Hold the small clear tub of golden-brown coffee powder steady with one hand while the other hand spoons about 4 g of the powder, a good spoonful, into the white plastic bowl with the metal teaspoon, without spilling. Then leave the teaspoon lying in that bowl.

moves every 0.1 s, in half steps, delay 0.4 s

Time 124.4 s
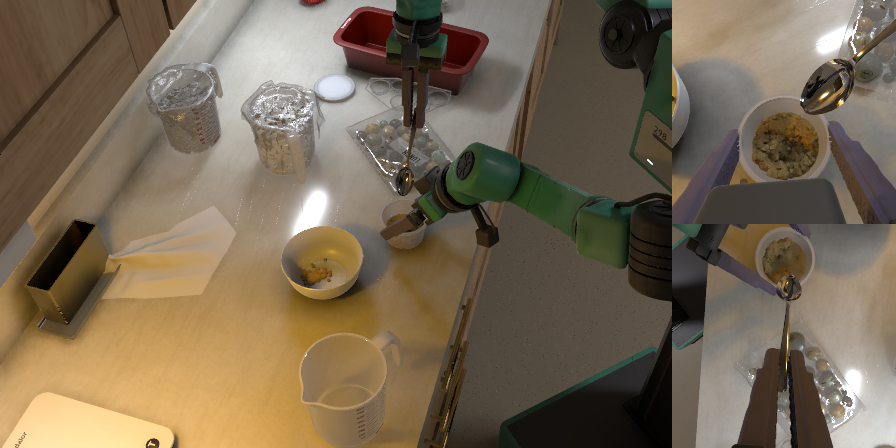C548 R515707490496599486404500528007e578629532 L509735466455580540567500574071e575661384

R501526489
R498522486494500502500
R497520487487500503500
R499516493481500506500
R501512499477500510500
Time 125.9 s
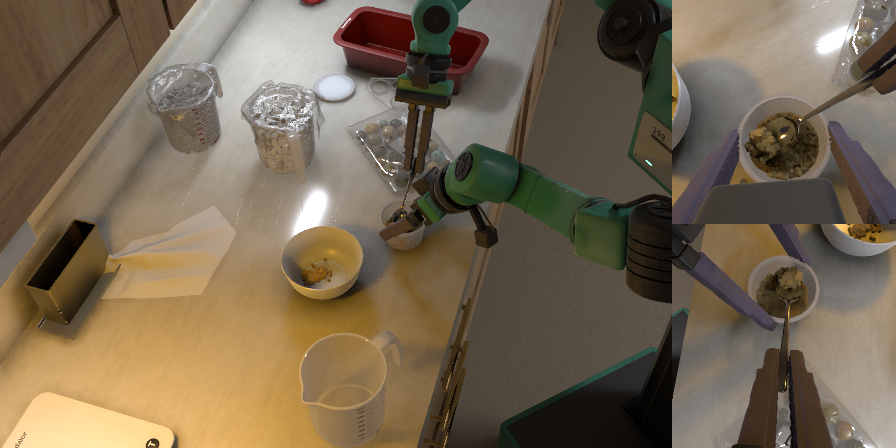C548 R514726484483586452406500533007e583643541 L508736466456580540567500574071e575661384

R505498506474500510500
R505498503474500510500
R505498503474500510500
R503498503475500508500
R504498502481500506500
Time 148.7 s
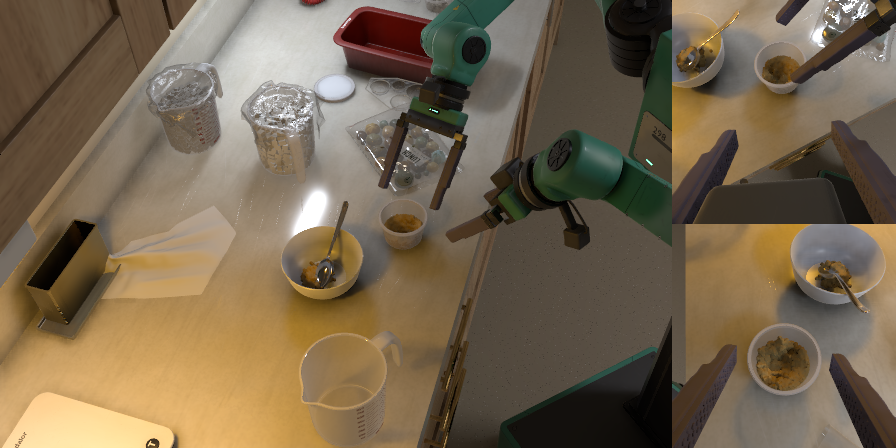C548 R511725467463574445417500556079e586660547 L532712445456580541567499574080e592642358

R493530483
R494520487
R496510490
R500504494
hold
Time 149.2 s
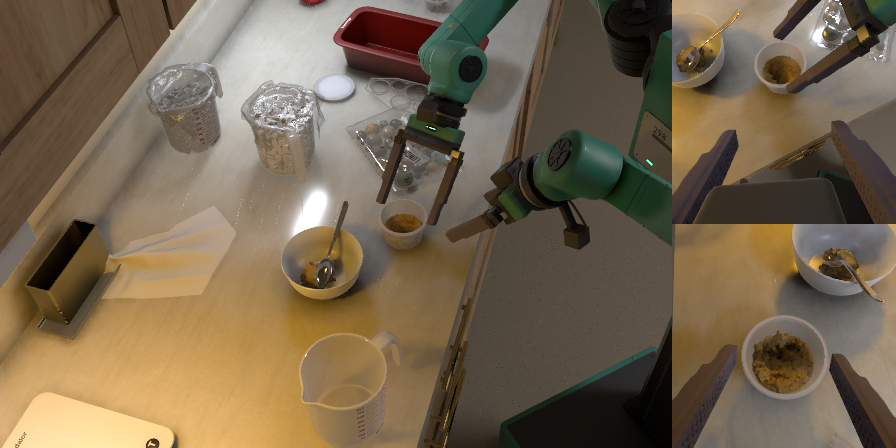C548 R510733466462575445417500556079e580662546 L532712445456580541567499574080e592642358

R503498500
hold
hold
hold
R501498499500502500497
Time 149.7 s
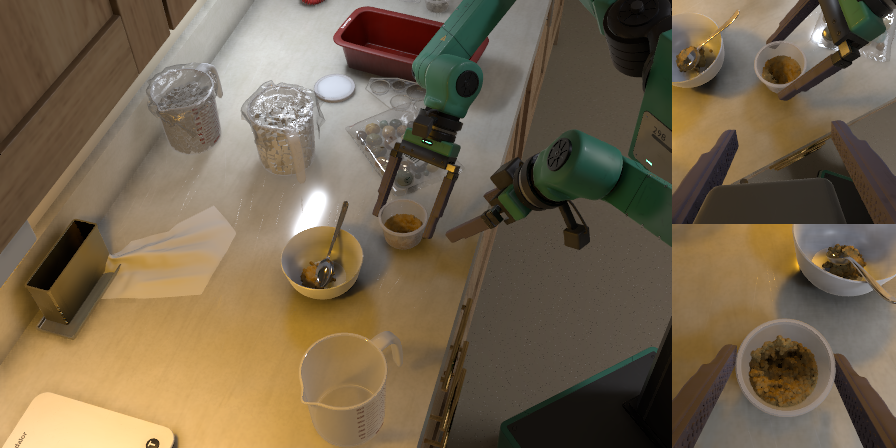C548 R508736463462575445417500556079e576663545 L532712445456580541567499574080e592642358

R501498499499502499496
hold
R503498500499500501497
hold
R503498500500500500497
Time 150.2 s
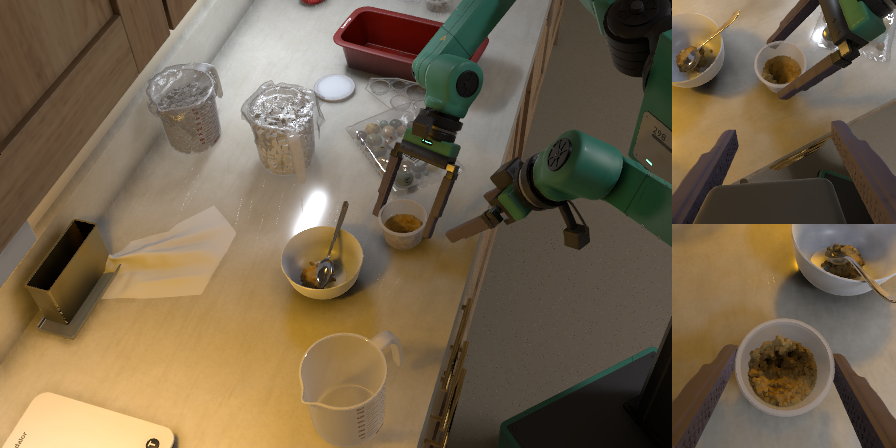C548 R508736464462575445418500557075e576663545 L532712445456580541567499574080e592642358

hold
hold
R503498497
R503498497501500501497
R504498499501500501496
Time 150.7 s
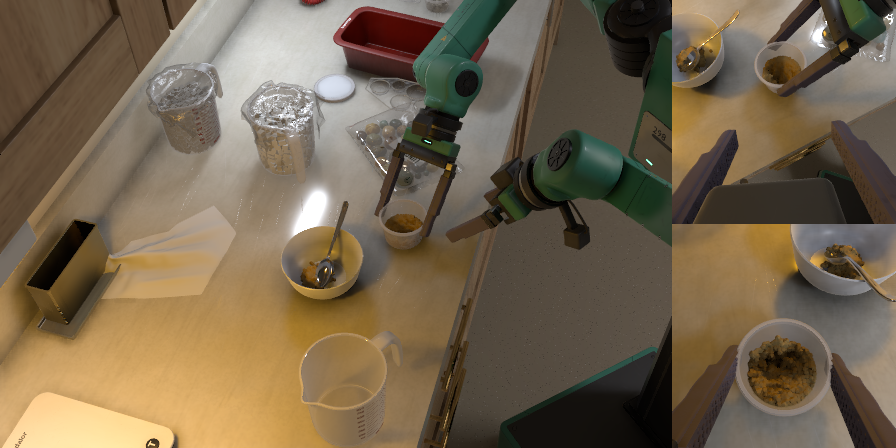C548 R508736464462574445418500557070e576663545 L532712445456580541567499574080e592642358

R503498500500500500508
R501494499
R501486499
R503470500
R501448504500502500500
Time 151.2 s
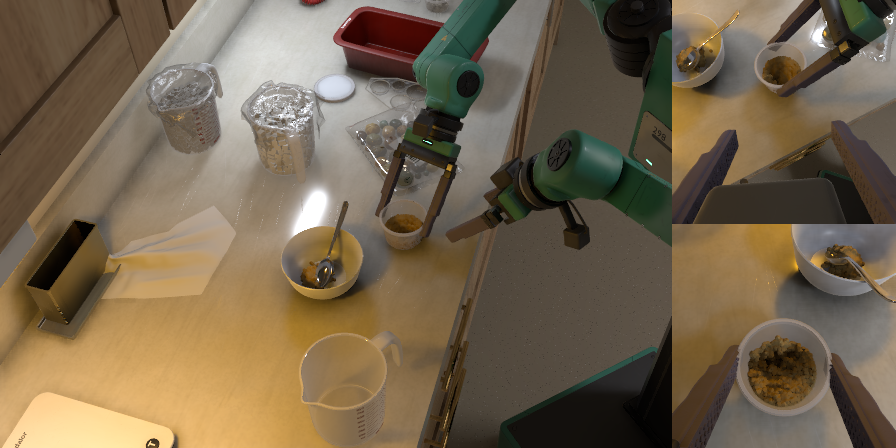C548 R508736464462574445418500557069e576663545 L532712445456580541567499574080e592642358

R499438517500510500500
R489448547500526500500
R480466577500540500500e552482505
R476486593500548500500e549482502
R474496598500550500500
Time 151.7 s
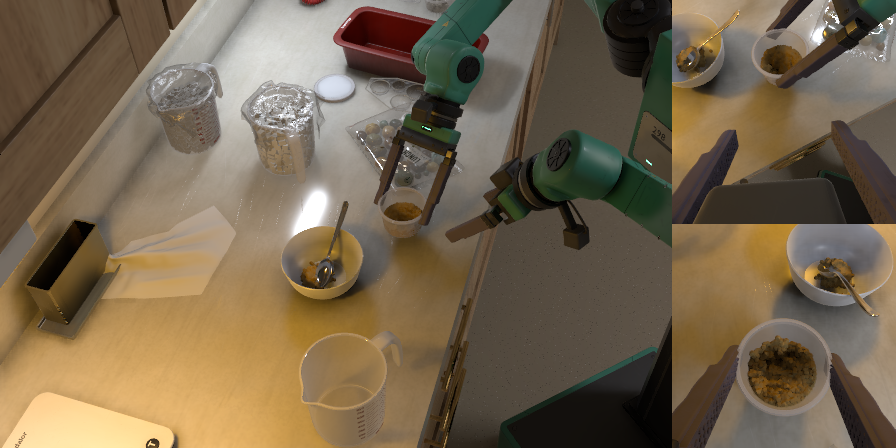C548 R508728465461574446419500558069e579662546 L532712445456580541567499574080e592642358

R476498596501550501500
R476498596501550501500
R478498596500552500500e514484495
R480498598500552500500e507492496
R478498599501552501500e501494499
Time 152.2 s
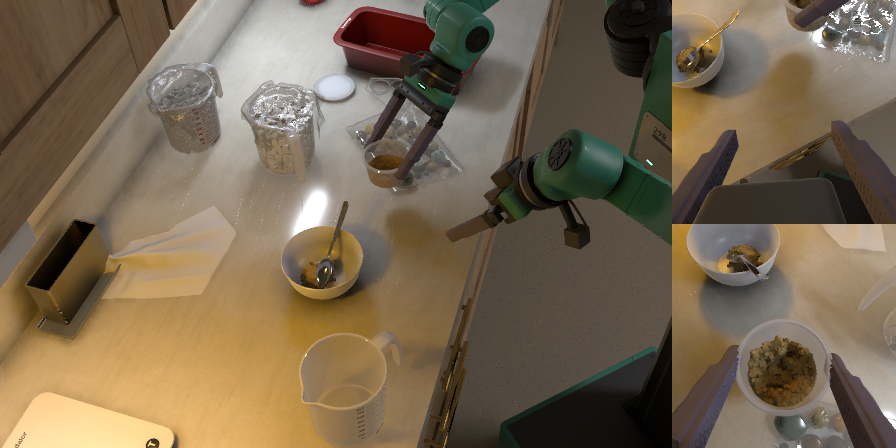C548 R501723487443574465448501586069e592656546 L532712445456580541567500574080e592642358

R480498598501552499500e496500501
R483498598501550499500
R483498598500550500500
R483502598500552500500
R485516588503548500500
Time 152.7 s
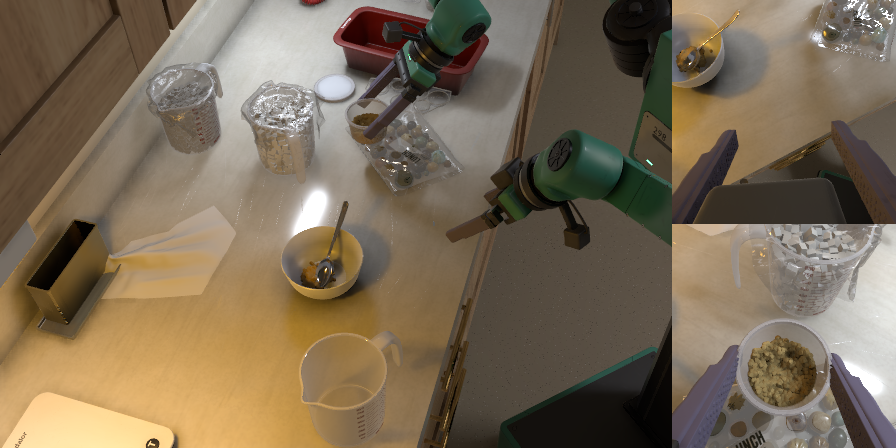C548 R495723515433574496494500600069e596651545 L532712445456580541567499574080e592642358

R492546560503532500500
R498566531500518500500
R501552510500508500500
R503528500
R506512498
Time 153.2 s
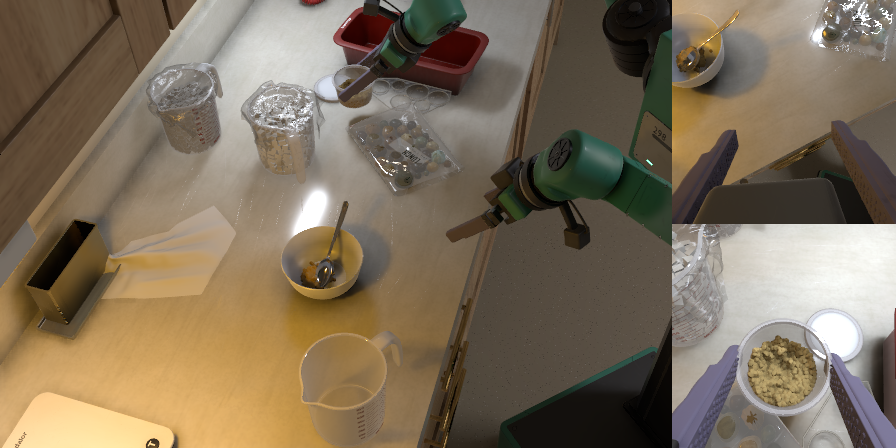C548 R490726540438574526538500592069e591653546 L532712445456580541567499574080e592642358

R506506498
hold
hold
R501498499
R501498499500500500510
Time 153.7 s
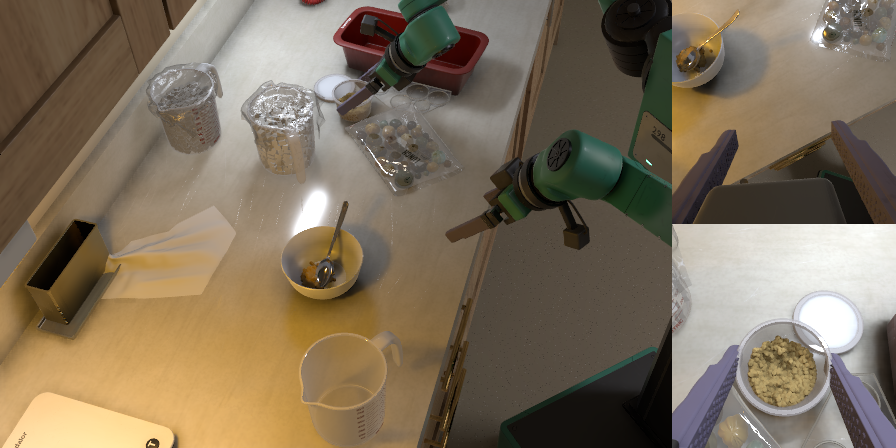C548 R489736543440574529543500590069e585656546 L532712445456580541567499574080e592642358

hold
hold
hold
hold
hold
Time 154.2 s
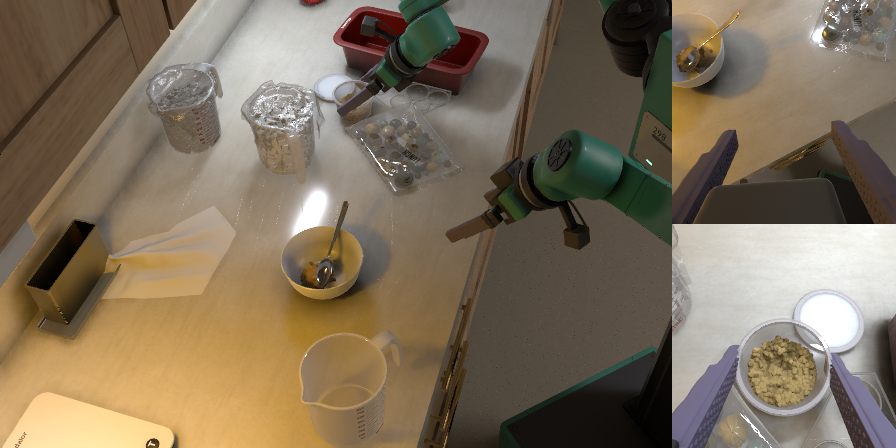C548 R489736543440574529543500590069e585656546 L532712445456580541567499574080e592642358

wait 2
R504496499
R512488495
R520474490
R534454484
R545438479e554482498
R547428477
R542430479
R532446485
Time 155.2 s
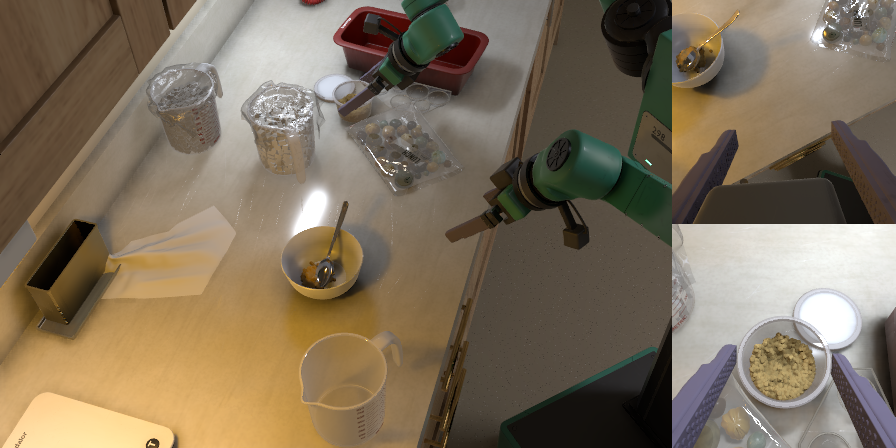C548 R491735542440574529543500590079e587655546 L532712445456580541567499574080e592642358

R519466491
R509482495
hold
hold
hold
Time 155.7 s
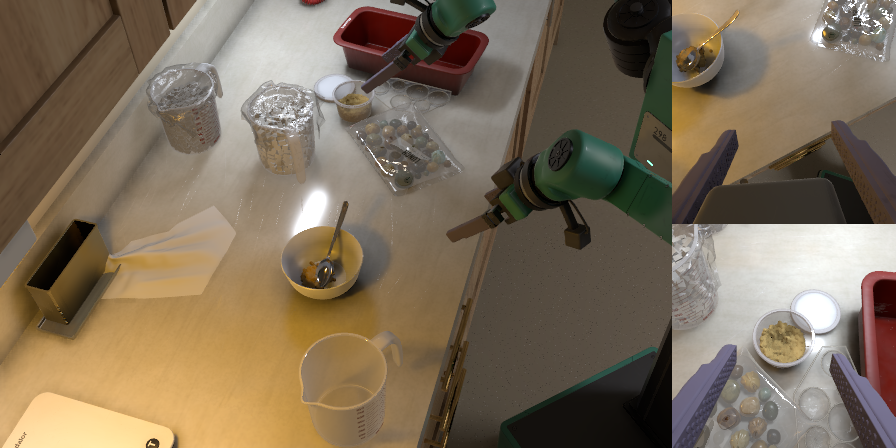C548 R502717537440574529543500590079e602649544 L532712445456580541567500574080e592642358

hold
hold
hold
hold
hold
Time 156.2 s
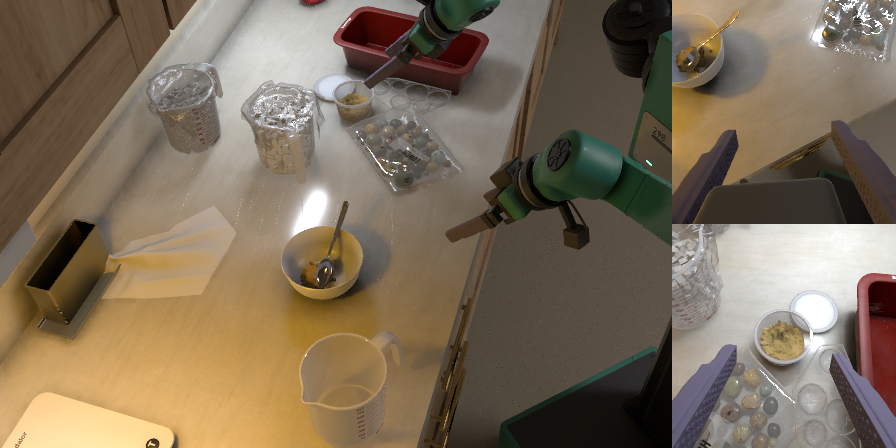C548 R503715536440574529543500590079e603649544 L532712445456580541567499574080e592642358

hold
hold
hold
hold
hold
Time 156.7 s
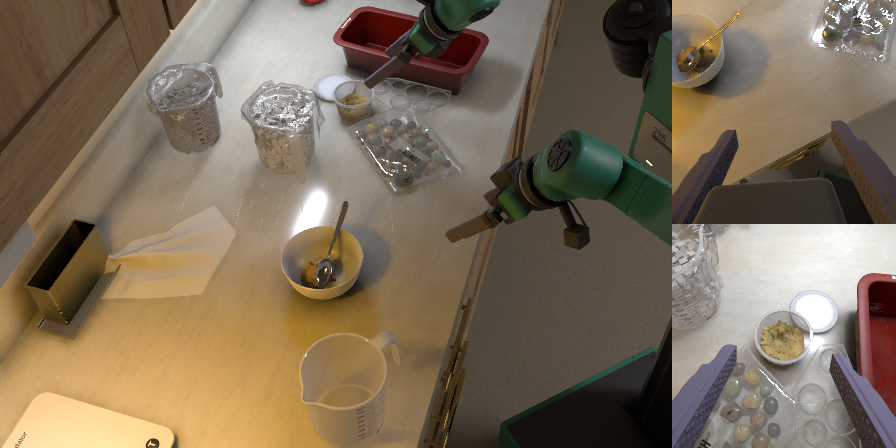C548 R503715536440574529543500590079e603649544 L532712445456580541567499574080e592642358

done
